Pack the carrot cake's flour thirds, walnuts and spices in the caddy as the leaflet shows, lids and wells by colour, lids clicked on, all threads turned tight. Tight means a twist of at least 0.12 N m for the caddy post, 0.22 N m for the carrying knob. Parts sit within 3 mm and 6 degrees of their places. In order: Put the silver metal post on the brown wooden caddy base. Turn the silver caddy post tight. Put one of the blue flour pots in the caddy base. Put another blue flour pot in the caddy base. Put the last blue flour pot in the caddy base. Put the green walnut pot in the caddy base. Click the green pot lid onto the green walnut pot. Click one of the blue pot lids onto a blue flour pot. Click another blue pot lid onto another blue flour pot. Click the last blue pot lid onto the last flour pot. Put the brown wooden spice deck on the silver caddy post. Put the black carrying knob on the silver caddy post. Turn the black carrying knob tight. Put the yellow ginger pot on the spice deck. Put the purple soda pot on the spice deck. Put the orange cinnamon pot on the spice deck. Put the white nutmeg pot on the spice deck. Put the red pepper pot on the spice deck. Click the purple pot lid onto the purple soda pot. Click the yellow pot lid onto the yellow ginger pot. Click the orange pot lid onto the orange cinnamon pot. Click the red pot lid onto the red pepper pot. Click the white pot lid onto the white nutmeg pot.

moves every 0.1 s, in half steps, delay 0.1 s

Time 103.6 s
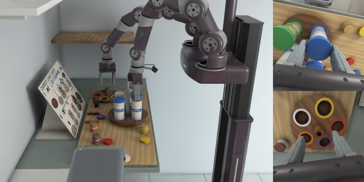C522 R462676714500600500403500477065e510569705 L507661632500600499503499400059e532539621

L501520498
L501510498
hold
hold
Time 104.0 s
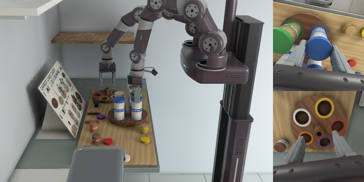C522 R462676714500600500403500477065e510569705 L507665632500600499503499400059e530543622

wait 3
L502500497
hold
hold
L503498499
hold
L503504499
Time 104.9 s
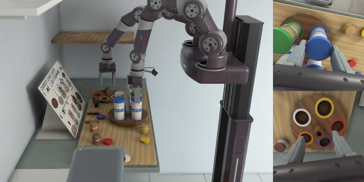C522 R462676714500600500403500477065e510569705 L507665632500600499503499400059e530543622

L502514497
L501518496
L502518497
L502520497
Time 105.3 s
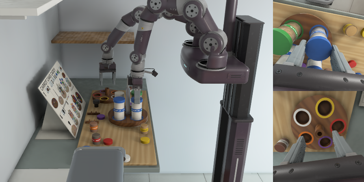C522 R462676714500600500403500477065e510569705 L507666632500600500503500400059e530544622

hold
L501508498
L502490497
L502484497
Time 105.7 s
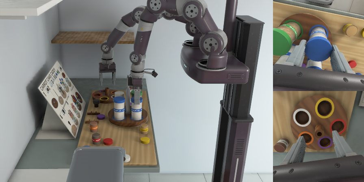C522 R462676714500600500403500477065e510569705 L507667632500600499502499400059e530544622

L503486499
hold
hold
hold
